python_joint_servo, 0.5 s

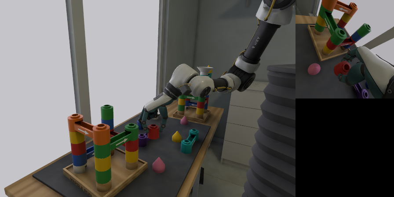R joints -18 25 114 -1 -67 44, 354 -379 131, 0 0 -100, 87 -50 0, 35, tips 15 23 124, 24 72 125, 6 73 125, -9 40 59, -21 40 53. Torso joints 457. Base. Camera 684 106 410, -51 -82 -27, -85 52 2
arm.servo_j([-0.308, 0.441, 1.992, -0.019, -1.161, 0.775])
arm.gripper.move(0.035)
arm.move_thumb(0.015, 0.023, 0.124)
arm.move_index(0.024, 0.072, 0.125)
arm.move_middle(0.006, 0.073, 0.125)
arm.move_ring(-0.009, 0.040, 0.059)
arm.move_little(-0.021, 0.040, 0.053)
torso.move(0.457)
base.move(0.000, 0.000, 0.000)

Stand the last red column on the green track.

arm.servo_j([-0.006, 0.442, 2.061, 0.068, -1.508, 0.664])
arm.gripper.move(0.020)
arm.move_thumb(0.016, 0.034, 0.122)
arm.move_index(0.023, 0.066, 0.124)
arm.move_middle(0.006, 0.066, 0.124)
arm.move_ring(-0.011, 0.043, 0.056)
arm.move_little(-0.021, 0.041, 0.051)
